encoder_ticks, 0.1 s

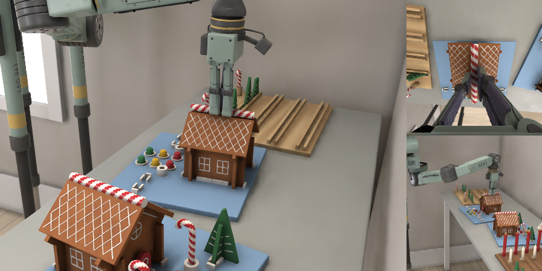R joints 69 105 -80 89 -74 100 17, 718 -205 164, 0 0 -100, 10 -99 0, 13. Torso joints 619. Base. Camera 1005 -1017 474, -34 85 -40, 92 39 3
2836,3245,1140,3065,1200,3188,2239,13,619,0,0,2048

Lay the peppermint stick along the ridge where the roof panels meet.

2837,3243,1138,3067,1198,3186,2240,11,619,0,0,2048
